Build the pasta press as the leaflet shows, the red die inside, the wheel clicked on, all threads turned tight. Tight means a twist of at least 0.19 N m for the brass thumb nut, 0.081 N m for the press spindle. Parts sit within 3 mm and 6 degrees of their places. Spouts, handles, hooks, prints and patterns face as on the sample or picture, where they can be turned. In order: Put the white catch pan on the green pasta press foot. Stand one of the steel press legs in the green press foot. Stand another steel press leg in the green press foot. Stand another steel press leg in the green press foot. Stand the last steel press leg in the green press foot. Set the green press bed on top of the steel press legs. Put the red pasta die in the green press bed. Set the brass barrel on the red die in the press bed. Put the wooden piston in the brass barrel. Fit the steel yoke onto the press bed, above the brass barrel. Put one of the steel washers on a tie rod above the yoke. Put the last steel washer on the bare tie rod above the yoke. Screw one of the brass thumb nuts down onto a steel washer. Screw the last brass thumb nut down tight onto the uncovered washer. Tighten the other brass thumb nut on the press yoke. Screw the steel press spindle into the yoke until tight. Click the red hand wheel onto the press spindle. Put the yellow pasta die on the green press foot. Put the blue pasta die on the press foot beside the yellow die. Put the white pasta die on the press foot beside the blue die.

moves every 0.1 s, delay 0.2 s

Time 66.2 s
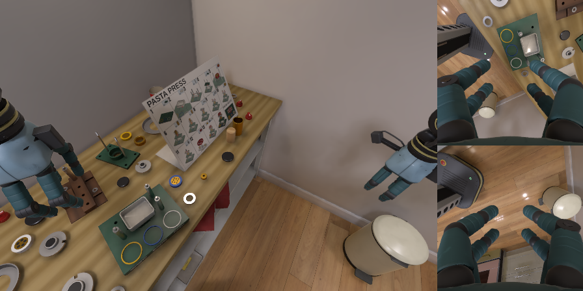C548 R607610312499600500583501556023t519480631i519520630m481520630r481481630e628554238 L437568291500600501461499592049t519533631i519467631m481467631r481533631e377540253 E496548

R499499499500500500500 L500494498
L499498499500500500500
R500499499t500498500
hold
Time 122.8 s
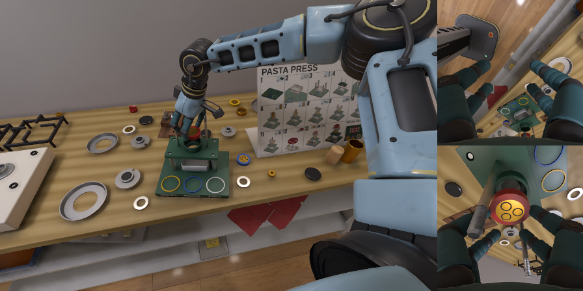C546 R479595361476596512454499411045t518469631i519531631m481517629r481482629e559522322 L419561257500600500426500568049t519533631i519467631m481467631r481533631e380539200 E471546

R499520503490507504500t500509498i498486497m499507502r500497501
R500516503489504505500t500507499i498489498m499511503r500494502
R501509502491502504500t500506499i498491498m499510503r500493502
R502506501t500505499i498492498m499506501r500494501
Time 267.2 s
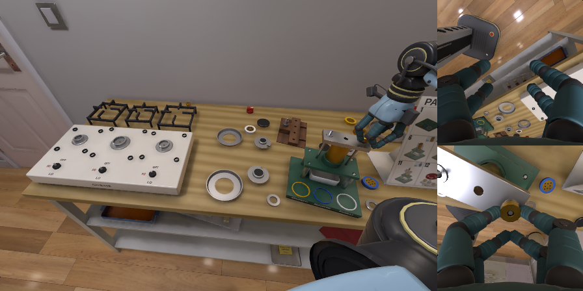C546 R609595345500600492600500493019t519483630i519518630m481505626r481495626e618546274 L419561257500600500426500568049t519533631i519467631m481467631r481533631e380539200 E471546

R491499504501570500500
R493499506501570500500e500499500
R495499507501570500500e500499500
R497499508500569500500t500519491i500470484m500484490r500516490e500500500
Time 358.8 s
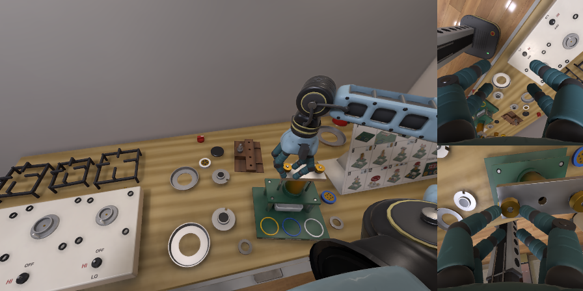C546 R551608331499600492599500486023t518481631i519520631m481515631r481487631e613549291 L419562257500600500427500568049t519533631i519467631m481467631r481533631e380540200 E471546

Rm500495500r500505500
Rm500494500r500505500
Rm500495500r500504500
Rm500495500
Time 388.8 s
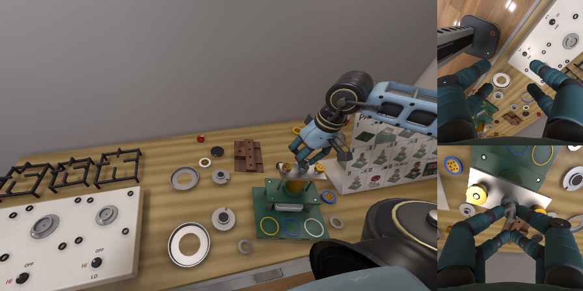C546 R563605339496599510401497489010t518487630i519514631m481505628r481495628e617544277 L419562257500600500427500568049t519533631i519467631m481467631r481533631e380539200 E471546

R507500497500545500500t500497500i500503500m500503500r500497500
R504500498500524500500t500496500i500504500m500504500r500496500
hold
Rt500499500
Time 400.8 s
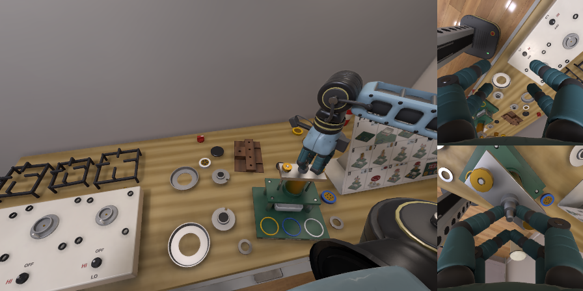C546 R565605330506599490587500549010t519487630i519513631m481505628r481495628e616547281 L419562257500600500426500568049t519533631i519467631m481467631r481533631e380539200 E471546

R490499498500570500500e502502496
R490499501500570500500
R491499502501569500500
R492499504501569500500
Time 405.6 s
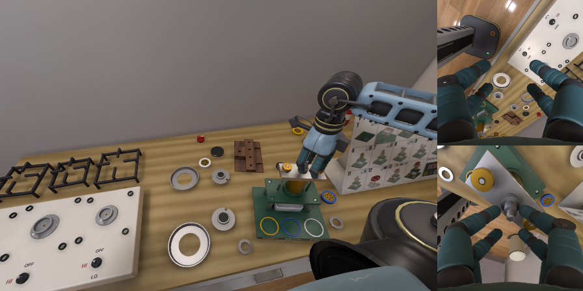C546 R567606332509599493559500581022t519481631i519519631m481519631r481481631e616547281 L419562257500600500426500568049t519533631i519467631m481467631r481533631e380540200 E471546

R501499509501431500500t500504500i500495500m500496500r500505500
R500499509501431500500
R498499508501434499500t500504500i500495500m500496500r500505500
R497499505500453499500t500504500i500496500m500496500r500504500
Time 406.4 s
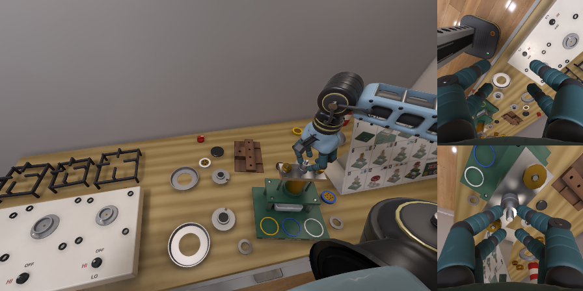C546 R567606337509599506443500582012t519485631i519514631m481511630r481490630e617547280 L419562257500600500426500568049t519533631i519467631m481467631r481533631e380540200 E471546

R501499498500504500500t500521488i500468479m500477484r500523484
R502499495500522500500t500521489i500467479r500523484e500503501
R503499492500543500500t500523488i500465477m500475483r500525482e500504502
R502499490500558500500t500523487i500464475m500474481r500526481
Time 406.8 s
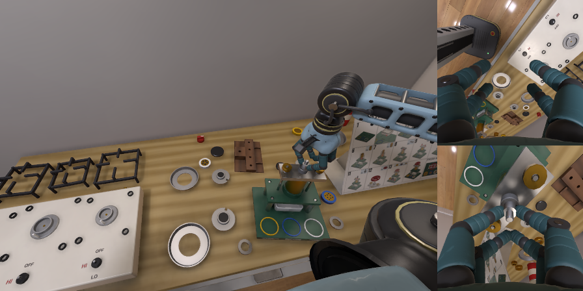C546 R567606337510599506449500586009t519487630i519513631m481506627r481496627e617547280 L419562257500600500426500568049t519533631i519467631m481467631r481533631e380540200 E471546

R501499489500564500500
R499499489500565501500
R498499489500566501500
R496499490500566500500
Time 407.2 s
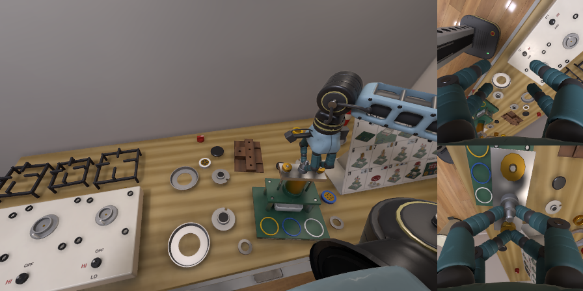C546 R568606334511599498518500598009t518487630i519512630m481506627r481496627e616547281 L419562257500600500427500568049t519533631i519467631m481467631r481533631e380539200 E471546

R494499491500566500500e499503503
R493499492500565500500
R491499493500565500500
R491499495500565500500
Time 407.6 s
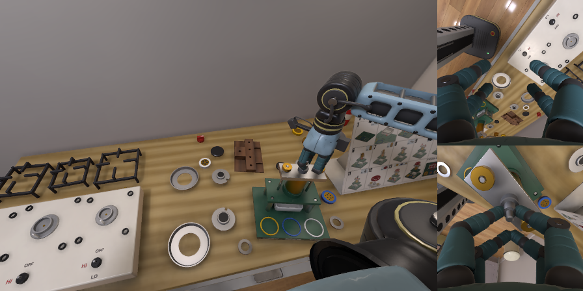C546 R566606331506599491582500557009t518487630i519512630m481506627r481496627e617547281 L419562257500600500426500568049t519533631i519467631m481467631r481533631e380540200 E471546

R490499497500566501500
R490499499500566501500
R491499501500566501500e501501496
R491499503500565500500
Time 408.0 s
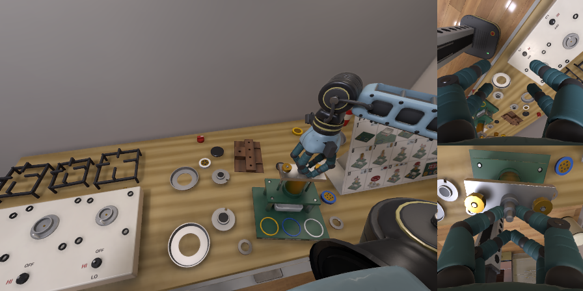C546 R562606330498599489598500482009t519487630i519512630m481506627r481496627e617547281 L419562257500600500426500568049t519533631i519467631m481467631r481533631e380540200 E471546

R492499504500565500500
R494499506500565500500
R495499507501566500500
R497499508501566500500e501499496
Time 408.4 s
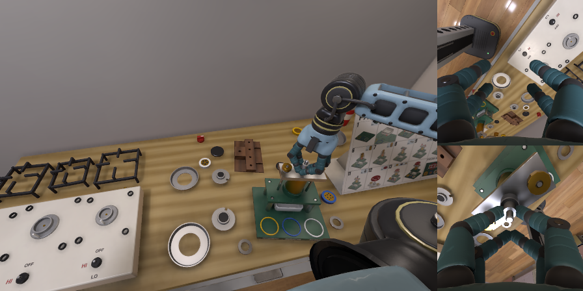C546 R560606332491599493557500418009t518487630i519512630m481506627r481496627e617546280 L419562257500600500427500568049t519533631i519467631m481467631r481533631e380539200 E471546

R499499508501566500500e501500496
R501499509500566501500e501500497
R503499508500566500500e500499499
R504499507500565500500
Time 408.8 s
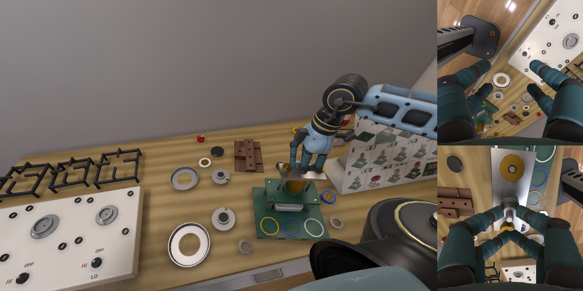C546 R559606335489599502482500402009t518487630i519512630m481506627r481496627e617546278 L419562257500600500427500568049t519533631i519467631m481467631r481533631e380539200 E471546

R506499506500565500500
R507499505500565500500
R508499503501562500500
R506499501501544500500
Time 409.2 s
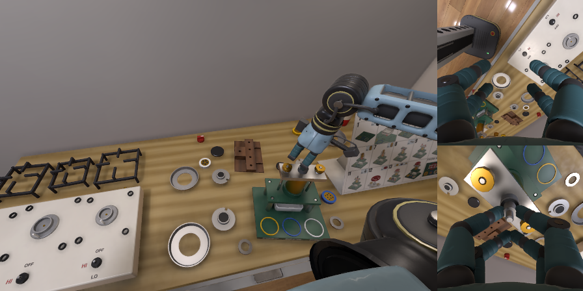C546 R561606338493599509418500442009t518487630i519512630m481506627r481496627e617545278 L419562257500600500426500568049t519533631i519467631m481467631r481533631e380539200 E471546

R504499500500523500500
R502499499500508500500
Rt500524487i500463474m500473481r500527480
hold
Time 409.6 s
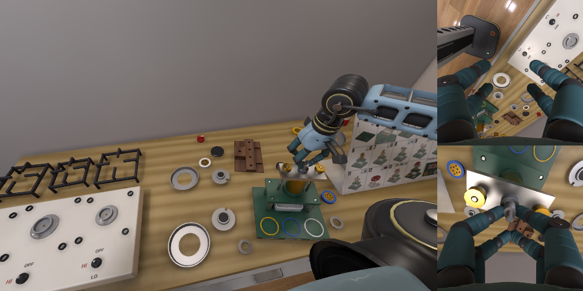C546 R562606339497599511402500478009t518487630i519512630m481506627r481496627e617544278 L419562257500600500427500568049t519533631i519467631m481467631r481533631e380539200 E471546

Rt500525486i500462471m500471478r500529478
Rt500526484i500460469m500470476r500530476
R501499498500502500500m500469476
R502499499500513500500t500527484i500460468r500531475e500504502
R504499499500524500500
R504499499500523500500
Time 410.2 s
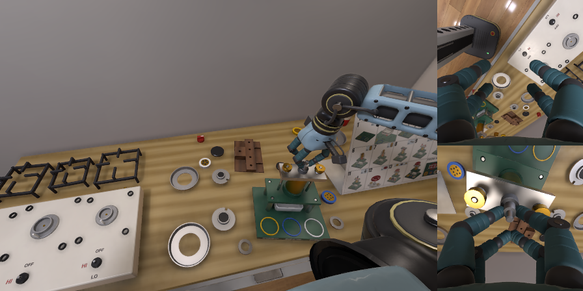C546 R562606339497599511402500480009t518487629i519512630m481505627r481496627e617544278 L419562257500600500426500568049t519533631i519467631m481467631r481533631e380539200 E471546

hold
hold
hold
hold
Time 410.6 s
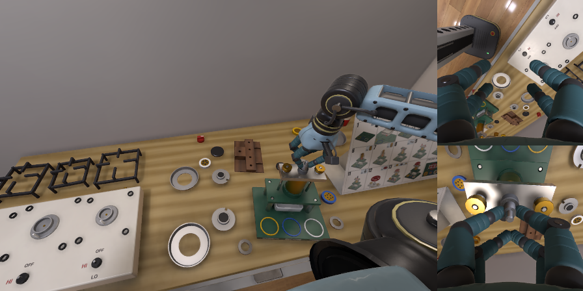C546 R563606339500599511400500502009t518487629i519512630m481505627r481496627e617545278 L419562257500600500426500568049t519533631i519467631m481467631r481533631e380540200 E471546

R502498498500514500500
R504499498500526500500
R504499498500525500500
hold
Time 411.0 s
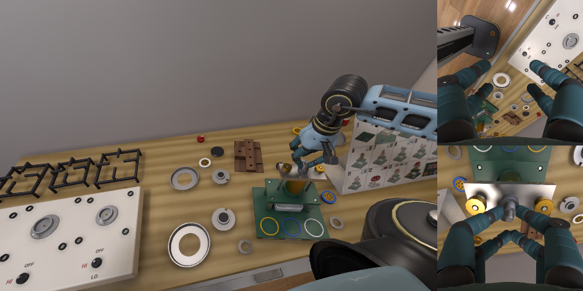C546 R564606339501599511401500511009t518487629i519512630m481505627r481496627e617544278 L419562257500600500426500568049t519533631i519467631m481467631r481533631e380540200 E471546

hold
hold
hold
R501498498500505499500
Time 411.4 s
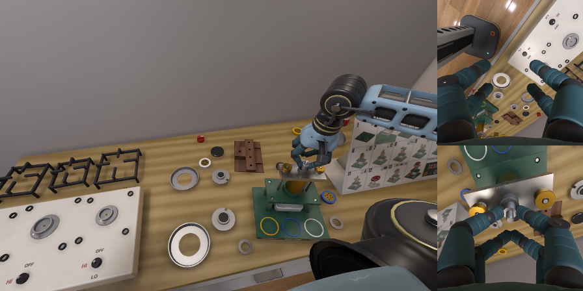C546 R565606339503599511404499528009t518487629i519512630m481505627r481496627e617544279 L419562257500600500426500568049t519533631i519467631m481467631r481533631e380540200 E471546

R501498498500509499500
R502499498500509500500
R501499498
hold
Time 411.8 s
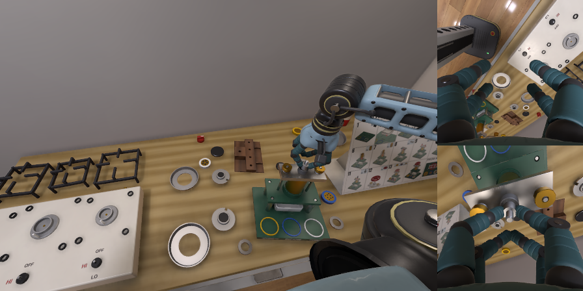C546 R565606339504599511406500534009t518487629i519512630m481505627r481496627e617544279 L419562257500600500426500568049t519533631i519467631m481467631r481533631e380540200 E471546

hold
Rt501521489i500467478m500475483r500524483
Rt500507497i500487494m500491495r500509495
Rt500499500i500501500m500501500r500499500
Rt500497500i500503500m500503500r500497500
Rt500497500i500503500m500503500r500497500
hold
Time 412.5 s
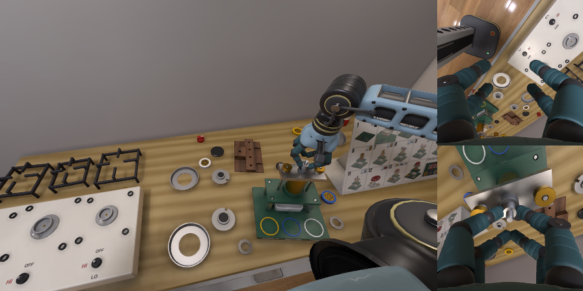C546 R565606339504599511407500536013t518485630i519514631m481507628r481494627e617544279 L419562257500600500426500568049t519533631i519467631m481467631r481533631e380540200 E471546

R500499499t500499500
Ri500502500m500505502r500494502
R500499499500496500500t500499501m500507503r500492503
R497499500500477500500i500502500m500507503r500491503
R494499499500455500500t500498501m500506502r500493502
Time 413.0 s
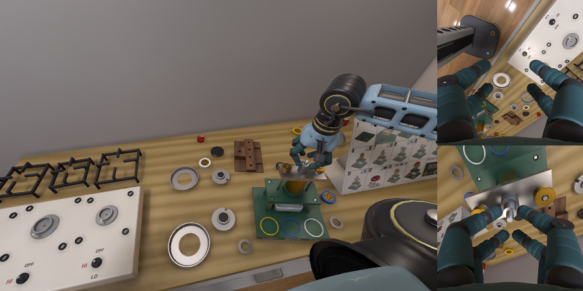C546 R565606339504599511406500535019t518482630i519518631m481513629r481488629e617544279 L419562257500600500426500568049t519533631i519467631m481467631r481533631e380540200 E471546

R491499499500439500500e501503498
R490500497500433499500i500501500e501503499
R491500496500431500500m500502500e501504499
R492499494500431500500e501503499
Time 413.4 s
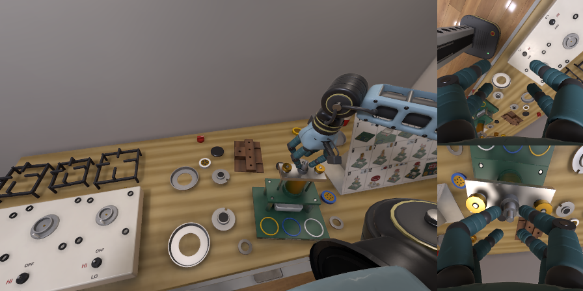C546 R562606339497599511403500475022t518481631i519519631m481518631r481482631e617545278 L419562257500600500427500568049t519533631i519467631m481467631r481533631e380540200 E471546

R493499492500431500500e502503498
R494499490501431500500
R496499489500431500500
R498499489500431500500
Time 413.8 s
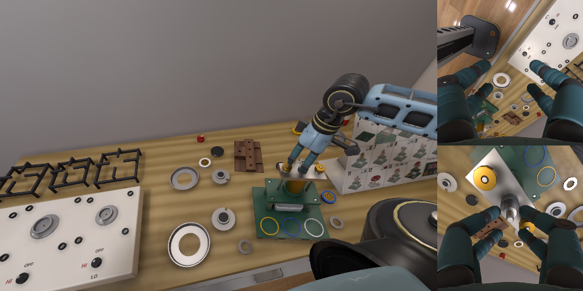C546 R559606336490599505453500412022t518481631i519519631m481519631r481481631e617545278 L419562257500600500427500568049t519533631i519467631m481467631r481533631e380539200 E471546

R501499489500431500500
R503500489500431500500e500504503
R505500490500431500500e500506504
R506499491500431500500
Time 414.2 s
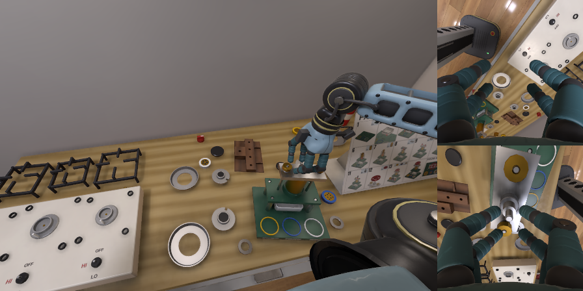C546 R559606333490599496533500405022t518481631i519519631m481520631r481481631e617545279 L419562257500600500427500568049t519533631i519467631m481467631r481533631e380539200 E471546

R507499492500431500500
R508499494500435500500
R506500496500454500500
R504500497500476500500
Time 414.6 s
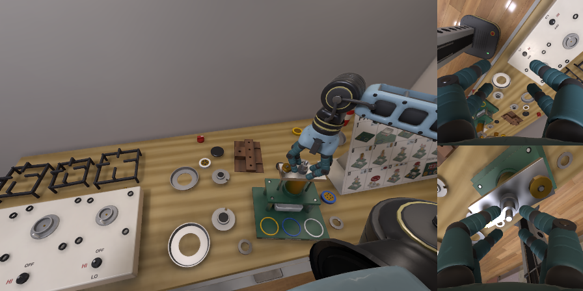C546 R561606330496599490591500459022t518481631i519519631m481520631r481481631e617547280 L419562257500600500426500568049t519533631i519467631m481467631r481533631e380540200 E471546

R501500498
hold
R500499499
Rt501505500i500496500m500496500r500504500
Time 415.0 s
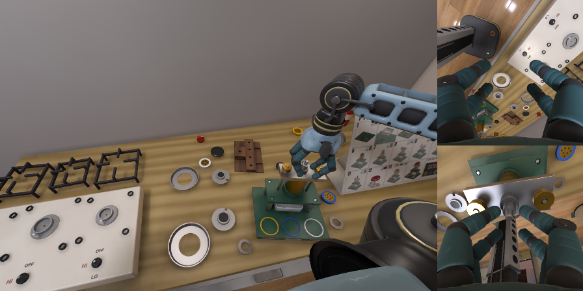C546 R562606330498599489598500479022t518481631i519519631m481520631r481481631e617547281 L419562257500600500426500568049t519533631i519467631m481467631r481533631e380540200 E471546

hold
Rt500505500i500496500m500496500r500504500
Rt500499500i500496500m500496500r500504500
Rt500499500i500496500m500496500r500504500
Ri500501500m500496500r500504500
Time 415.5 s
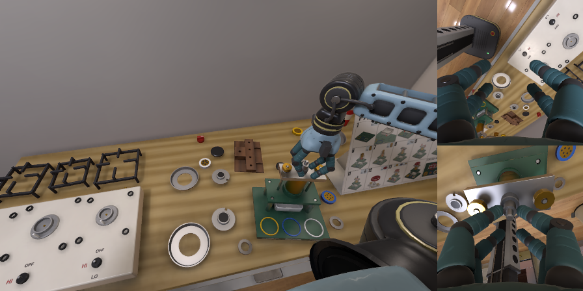C546 R562606330498599489598500479014t519484631i519515631m481515631r481486631e617547281 L419562257500600500426500568049t519533631i519467631m481467631r481533631e380540200 E471546

Ri500501500m500496500r500504500
Rm500496500r500504500
Rm500496500r500504500
Rm500496500r500504500
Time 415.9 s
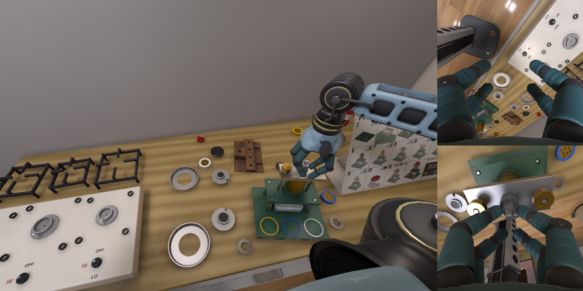C546 R562606330498599489598500479016t519483631i519516631m481511631r481490631e617547281 L419562257500600500426500568049t519533631i519467631m481467631r481533631e380540200 E471546

Rm500496500r500504500
Rt500501500i500499500m500499500r500499500
Rt500513495i500481492m500483491r500516491
Rt500524488i500466480m500468478r500532478
R500500499500502500500t500530482i500458469m500461466r500539466
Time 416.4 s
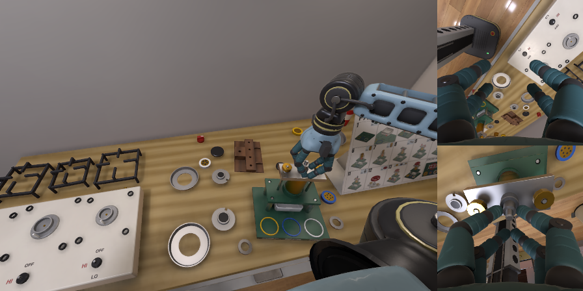C546 R562606330498599489598500479012t519485631i519514631m481506630r481494630e617547281 L419562257500600500426500568049t519533631i519467631m481467631r481533631e380540200 E471546

R498499500500513500500
R497499501500524500500
R497499501501523500500
R499499500501514500500t500528483i500460469
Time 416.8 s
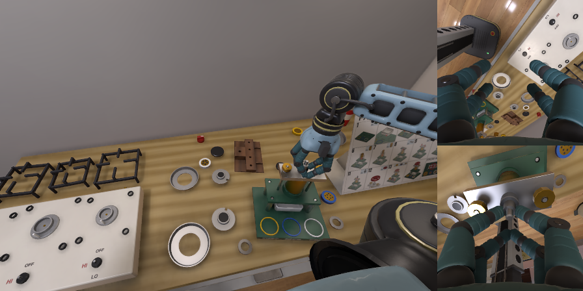C546 R562606330497599489594500467009t518487630i519512630m481505630r481496629e617547281 L419562257500600500426500568049t519533631i519467631m481467631r481533631e380540200 E471546

hold
R500499499
hold
R500499499500501500500
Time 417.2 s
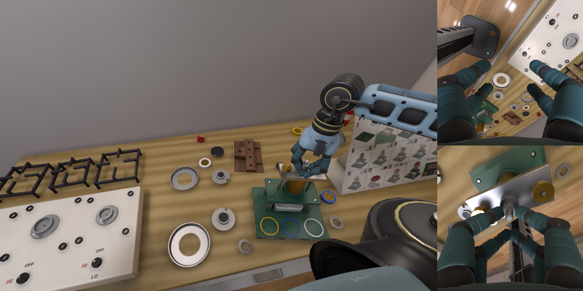C546 R561606330495599490590500456009t518487630i519512630m481505630r481496629e617546280 L419562257500600500427500568049t519533631i519467631m481467631r481533631e380540200 E471546

R500499499500505500500
R499499500500509500500
R499499500500509500500
hold
hold
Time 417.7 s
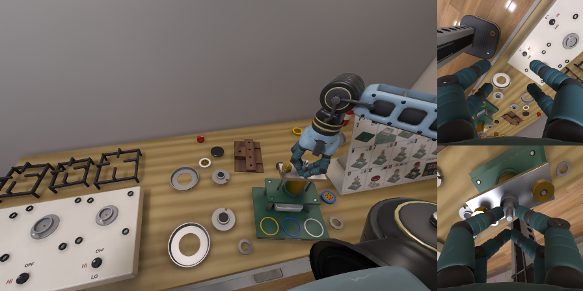C546 R561606330495599490587500451009t518487630i519512630m481505630r481496629e617546280 L419562257500600500426500568049t519533631i519467631m481467631r481533631e380540200 E471546

hold
Rt501522488i499467478m500469477r500531477
Rt500508497i500488495m500488494r500512494
Rt500499500i500501500m500501500r500499500
Rt500497500i500503500m500503500r500497500
Rt500495500i500505500m500505500r500495500
Rt501494500i500506500m500510500r500489500
Rm500510501r500489501
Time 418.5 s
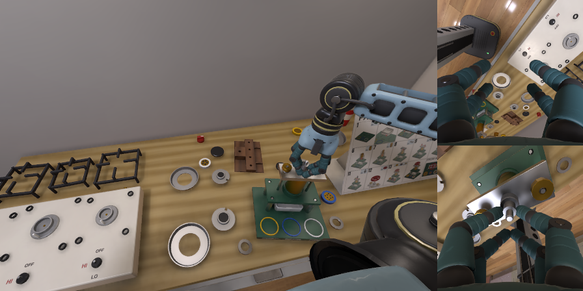C546 R561606330495599491585500448015t517484630i519515631m481508630r481493630e617546280 L419562257500600500426500568049t519533631i519467631m481467631r481533631e380540200 E471546

Rt501500501i500502501
hold
Rm500502500r500498500
Rm500502500
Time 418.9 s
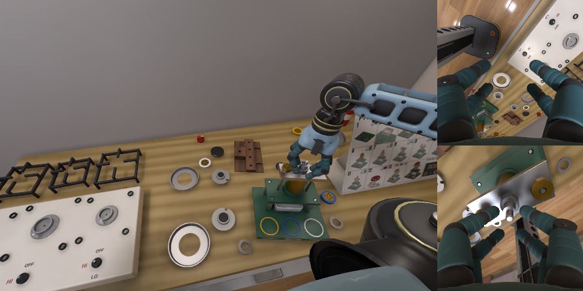C546 R561606330495599491585500448023t518480631i519520631m481518631r481482631e617546280 L419562257500600500426500568049t519533631i519467631m481467631r481533631e380540200 E471546

Rr500499500
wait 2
R500484499500501500500
R500469499500503500500t500494500i500505500m500506500r500494500e501503499
R501459500500509500500t500493500i500506500m500507500r500493500e500505501
R500460501500515500500e500504502
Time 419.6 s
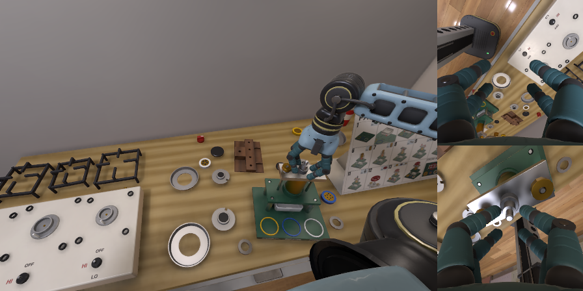C546 R561604330495599491585500447023t519481631i519520632m481520631r481481631e617546280 L419562257500600500426500568049t519533631i519467631m481467631r481533631e380540200 E471546

R500472502500513500500
R500486501500508500500m500501500
hold
hold
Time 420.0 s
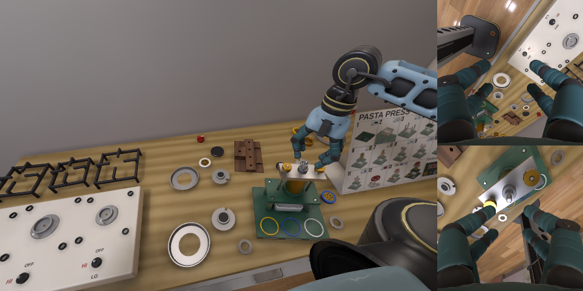C546 R561591331493599492577500436035t519474631i519526632m481526631r481474631e617547281 L419562257500600500427500568049t519533631i519467631m481467631r481533631e380540200 E471546

hold
hold
B499497501
B496492502
B492485504
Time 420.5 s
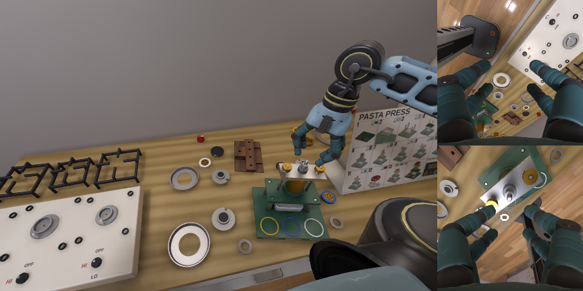C546 R561591331493599492576500435035t519474631i519526632m481526631r481474631e617547281 L419562257500600500427500568049t519533631i519467631m481467631r481533631e380539200 E471546

B489478506
B487472508
B484467509
B481461511
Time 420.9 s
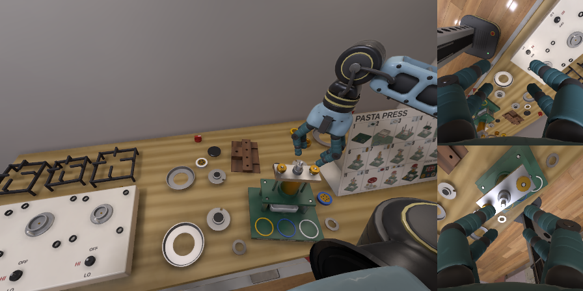C546 R561591331493599492576500435035t519474631i519526632m481526631r481474631e618547281 L419562257500600500426500568049t519533631i519467631m481467631r481533631e381539200 E471546

B479456512
R502500499 B477451514
B475447515
B473444516
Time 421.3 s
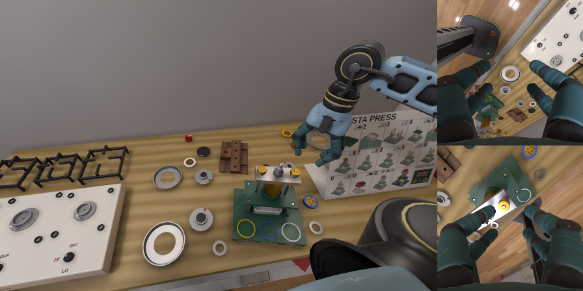C546 R561591331493599492576500435035t519474631i519526632m481526631r481474631e617547281 L419562257500600500427500568049t519533631i519467631m481467631r481533631e381540200 E471546

B472441516
B470437517
B469435518
B468433519
